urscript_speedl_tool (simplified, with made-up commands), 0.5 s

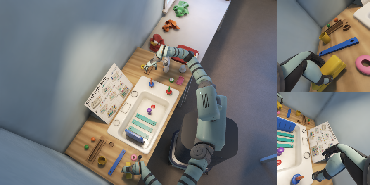R 1 1203 827, 0 100 0, -98 0 -19, 57, tips 12 5 105, 18 74 106, 3 74 106. L -189 1460 147, 0 100 0, 100 0 6, 30, tips 13 -17 104, 17 -59 105, 3 -60 105. Base. Camera 1597, -7 88 47, 100 8 0

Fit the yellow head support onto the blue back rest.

right: speedl(in_tool([0.000, 0.000, 0.000, 0.00, 0.00, 0.00]), a=5)
right: rq_move(75)
right: set_thumb([0.000, 0.000, 0.000])
right: set_index([0.000, 0.000, 0.000])
right: set_middle([0.000, 0.000, 0.000])
left: speedl(in_tool([0.064, 0.011, -0.078, 0.00, -0.01, 0.69]), a=5)
left: rq_move(206)
left: set_thumb([-0.003, -0.002, -0.001])
left: set_index([0.000, 0.000, 0.000])
left: set_middle([0.000, 0.000, 0.000])
set_base([0.000, 0.000, 0.000])
